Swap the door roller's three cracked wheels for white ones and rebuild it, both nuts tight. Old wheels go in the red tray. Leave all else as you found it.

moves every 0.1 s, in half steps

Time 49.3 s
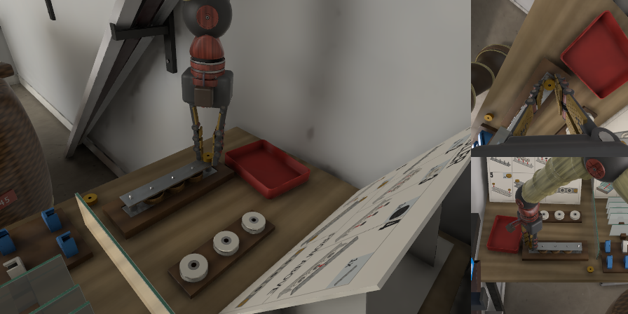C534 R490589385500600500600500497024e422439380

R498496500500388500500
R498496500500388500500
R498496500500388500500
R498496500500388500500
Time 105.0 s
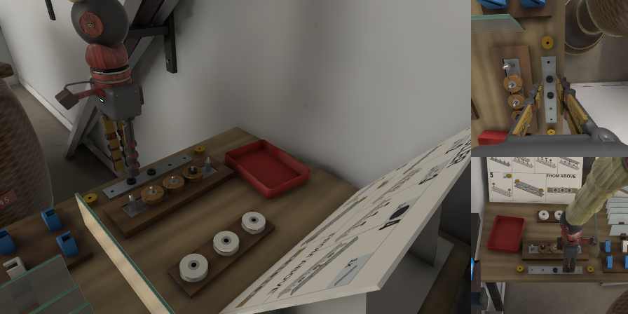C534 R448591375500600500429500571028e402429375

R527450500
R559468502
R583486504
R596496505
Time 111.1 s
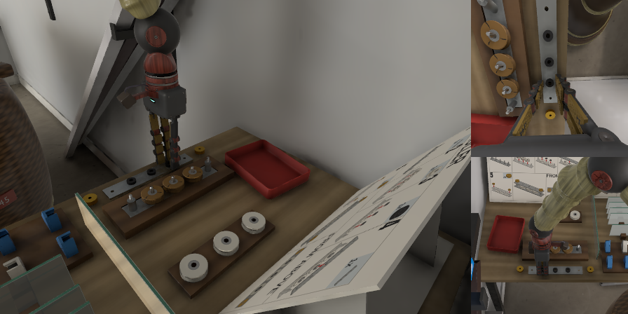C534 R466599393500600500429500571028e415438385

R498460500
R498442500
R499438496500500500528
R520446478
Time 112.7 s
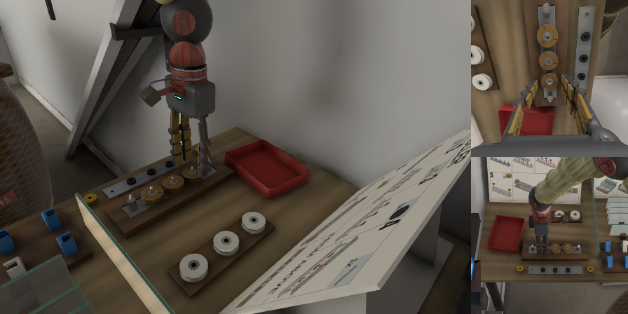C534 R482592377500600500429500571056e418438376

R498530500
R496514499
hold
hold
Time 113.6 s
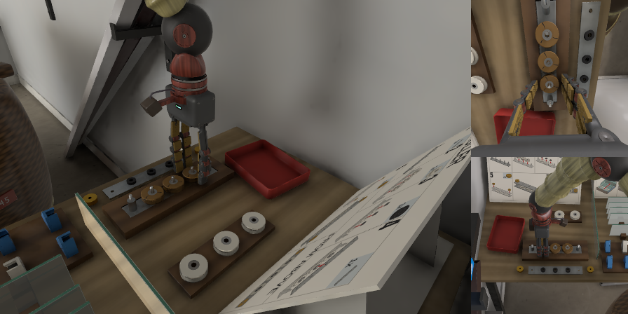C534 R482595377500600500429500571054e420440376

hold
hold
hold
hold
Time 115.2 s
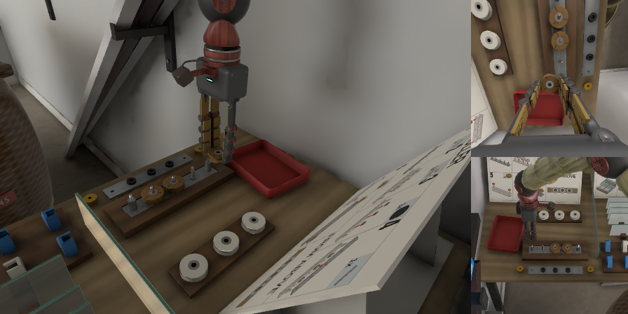C534 R498582379499600500434499575041e423440377

R595494509501512496500
R591500508500512498500
R583510508500510498500
R556524506
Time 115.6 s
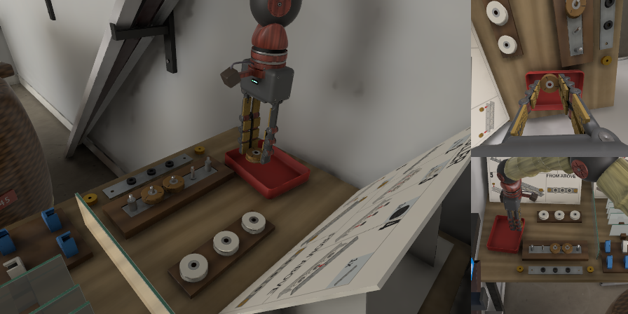C534 R518583381499600500440499580041e435450378

R526530502
R504520501
hold
R496494499500502498500
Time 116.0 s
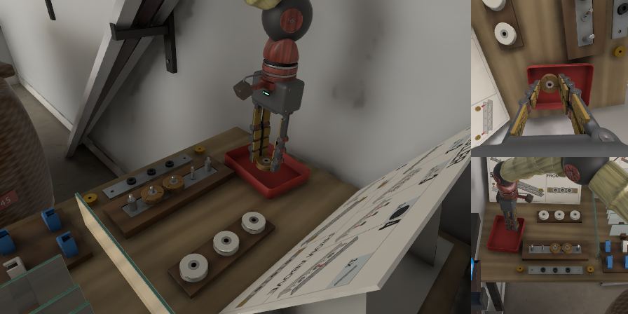C534 R522588381500600500441500581041e438455378

R496496499
R498498500500500500500
R498500500
R496514501
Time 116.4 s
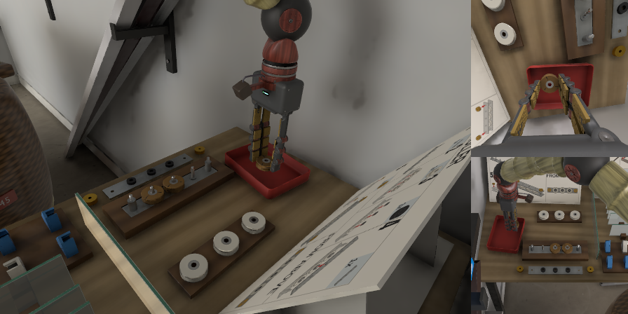C534 R522588381500600500441500581041e438455378

R493530502
R494538501
R496534499
R496524499
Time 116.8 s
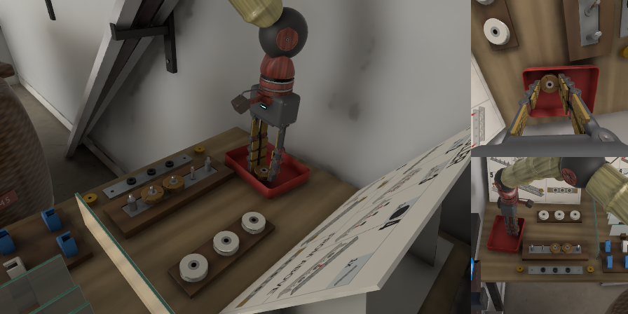C534 R522596382500600500441500581041e440459378

R496516499
hold
R496500499
hold
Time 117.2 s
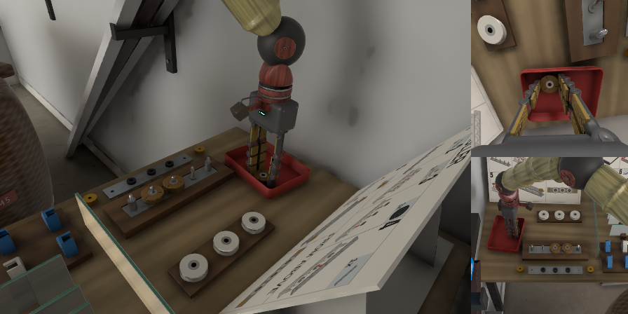C534 R521598382500600500441500581041e441461378

hold
R498498500500500500510
hold
hold
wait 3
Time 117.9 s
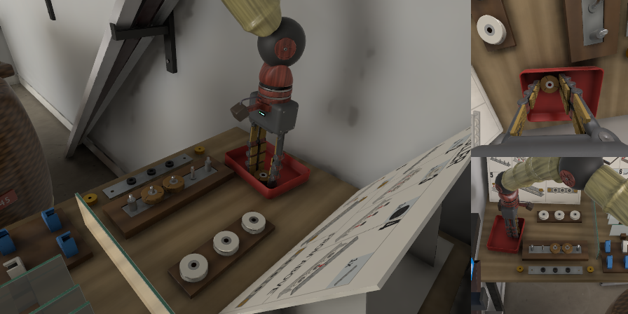C534 R521599382500600500441500581045e441461379

hold
R496494499
hold
hold
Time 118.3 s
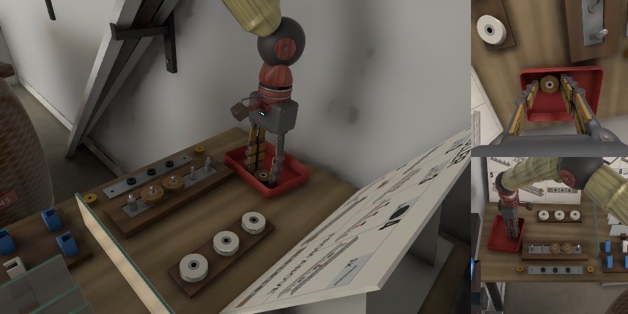C534 R521599382500600500441500581051e441461379

hold
R498480500
R498462500
R498442500
R495438495500498500505
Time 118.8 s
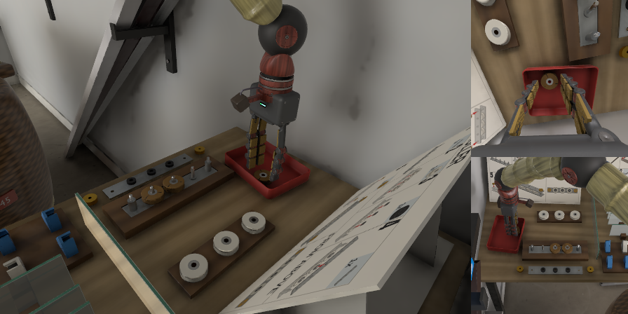C534 R521593382500600500441500581051e439457378

R490446465500496500500
R483466428500492500500
R475484399501488502500
R476492389500486500500
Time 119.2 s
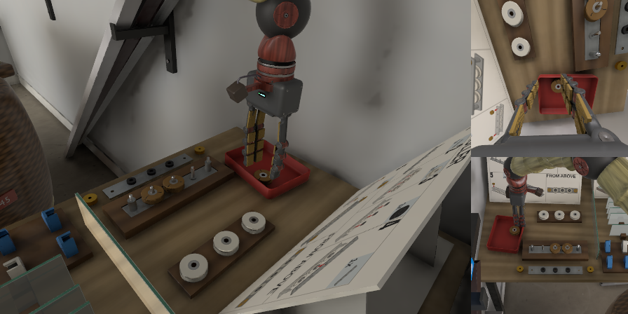C534 R519585369500600500437500577053e435451372

R472498386500486500500
R473500392500488500500
R480512421498492500500
R487526453498494500500
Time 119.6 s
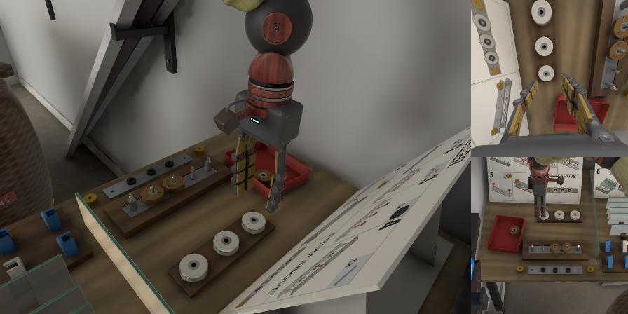C534 R514586347501600501430500572056e433450361

R492522482
hold
hold
hold
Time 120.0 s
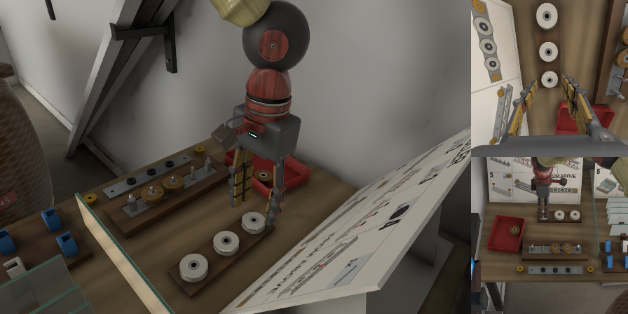C534 R514589345500600500429500571056e434452359

hold
hold
R500516500
R500532502
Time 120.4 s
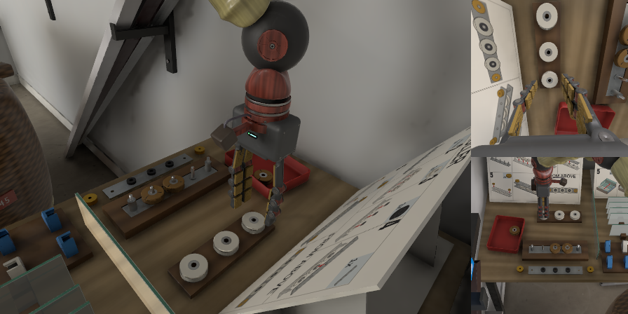C534 R514590345501600500429500571056e434453359

R498538501
R498526500500500500500
R496512499
hold
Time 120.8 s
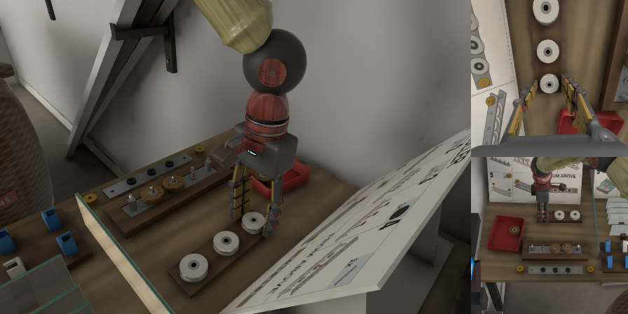C534 R514597345500600500429500571056e437457359

hold
R496496499500500500475
hold
hold
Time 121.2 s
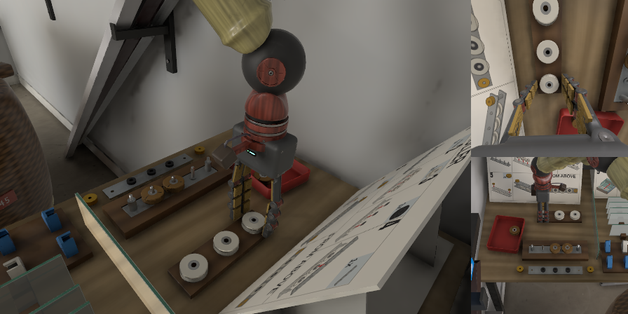C534 R514597345500600500429500571056e437457359

hold
hold
hold
R498496500
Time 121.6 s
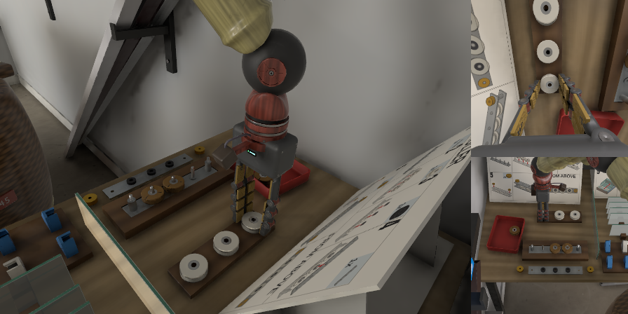C534 R514597345500600500429500571042e437457359

hold
hold
hold
hold
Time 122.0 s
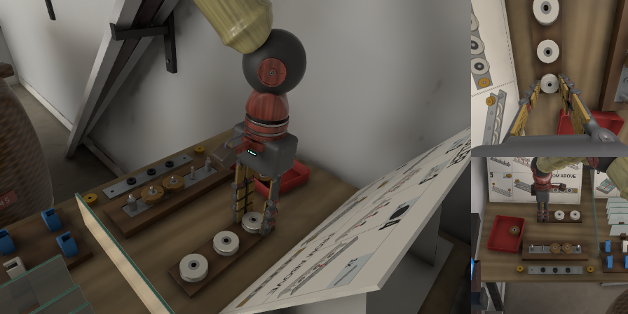C534 R514597345500600500429500571041e437457359

R498498500
hold
hold
R496484499
R496466499
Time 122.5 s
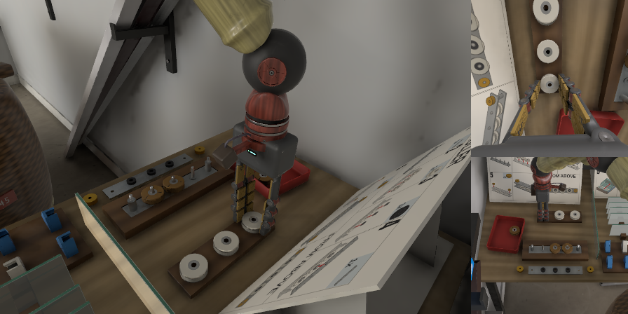C534 R514597345500600500429500571041e436457359

R498444500
R493438502
R476448521
R452466544
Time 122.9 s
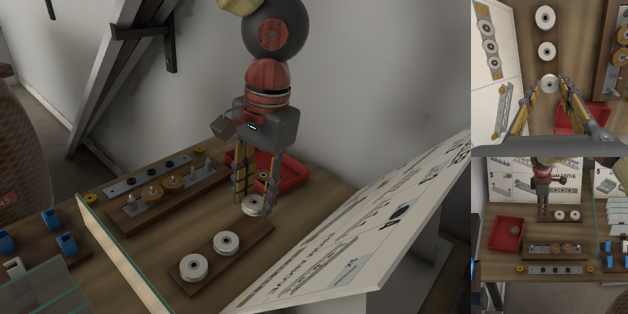C534 R512586347500600500429500571041e432449361

R433484562
R427490571
R424496574
R424496574
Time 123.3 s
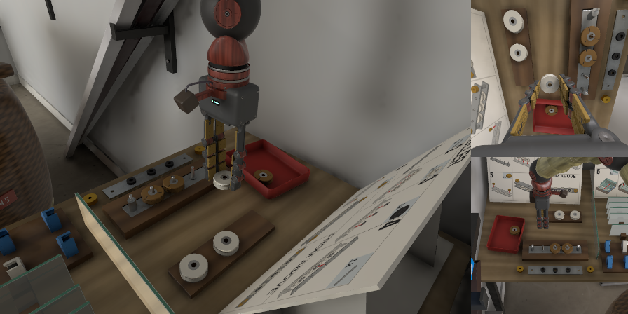C534 R498584361500600500429501571041e423440368

R425498572
R428498569
R444506552
R463516532
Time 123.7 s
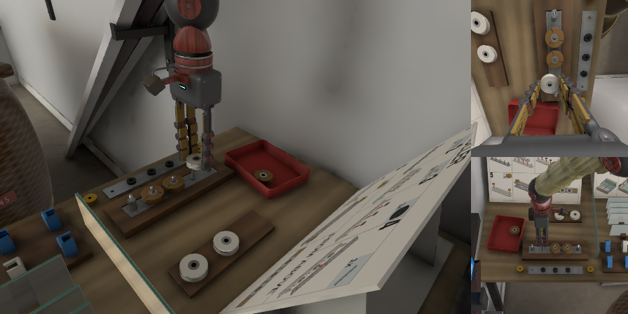C534 R485584375500600500429501571041e416435375

R485514513
hold
hold
hold
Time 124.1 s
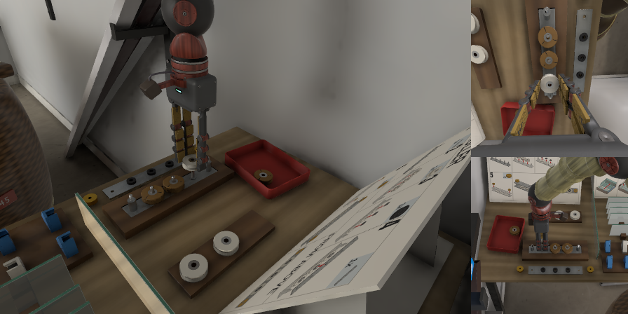C534 R482587377500600500429499571041e416436376

hold
R496496499
R496496499
R496496499
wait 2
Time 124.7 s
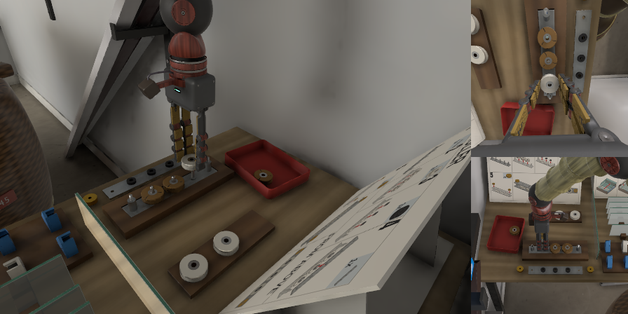C534 R482587377500600500429500571041e416436376

R498502500
R498506500
R498510500
R498510500
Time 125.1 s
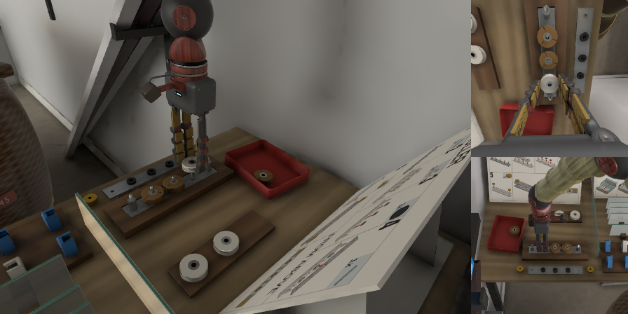C534 R482589377500600500429500571041e417437376

hold
hold
hold
R496508499
R496518499
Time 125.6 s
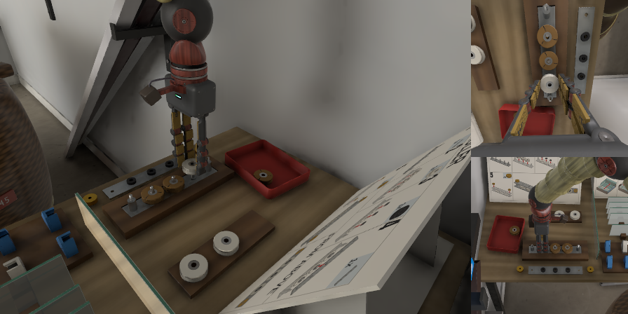C534 R482590377500600500429500571041e418438376

R496524499
R496520499
R496510499
hold
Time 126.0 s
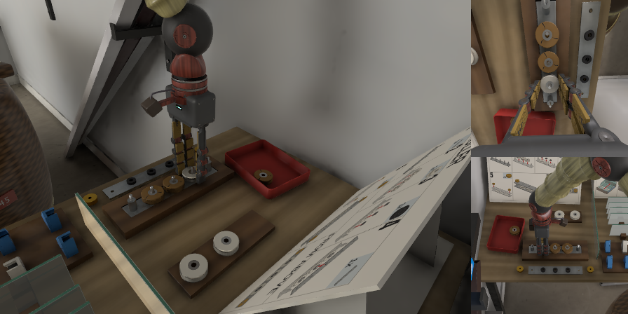C534 R482595377500600500429500571041e420440376

hold
R498496500500500500512
hold
hold
hold
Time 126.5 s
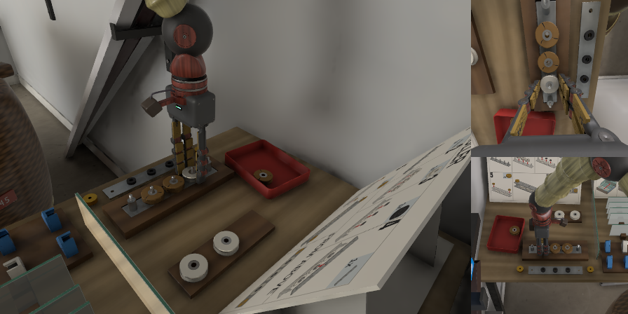C534 R482595377500600500429500571045e420440376

R498496500
hold
hold
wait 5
R498466500
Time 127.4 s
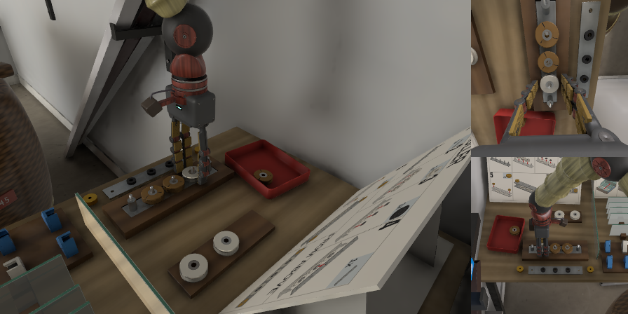C534 R482595377500600500429500571053e420440376

R495440495500500498503
R477440478
R452464459
R453488456
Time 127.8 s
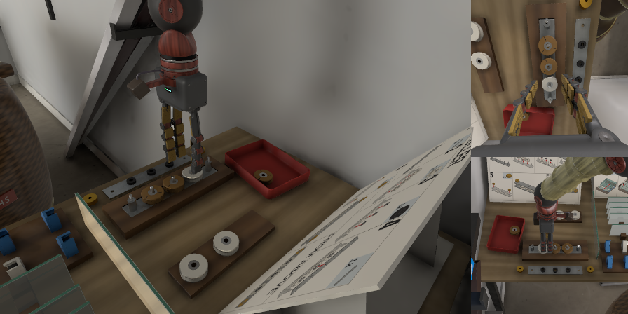C534 R477585373501600500429500571056e412433374

R465502465500500502500
R482506481
R493500494
hold
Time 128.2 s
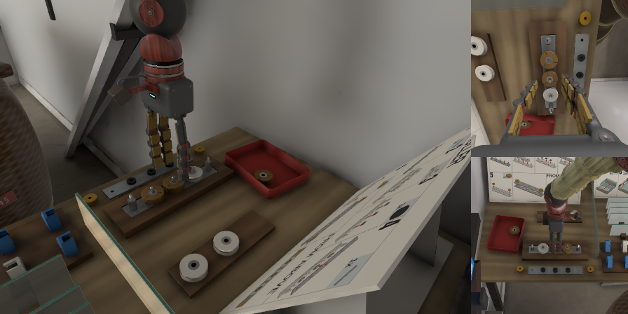C534 R473586368500600500429500571056e411432372

hold
hold
hold
R498518500
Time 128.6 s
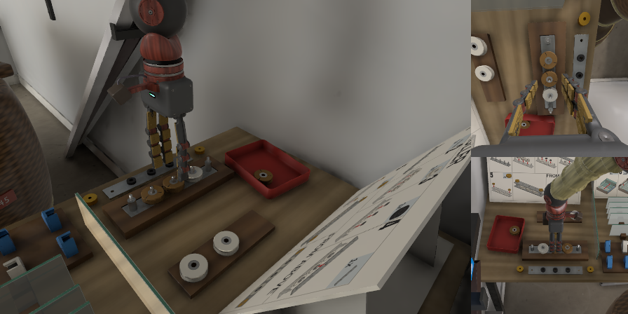C534 R473586368500600500429500571056e411432372

R498536500
R496542499
R498530500
R498514500
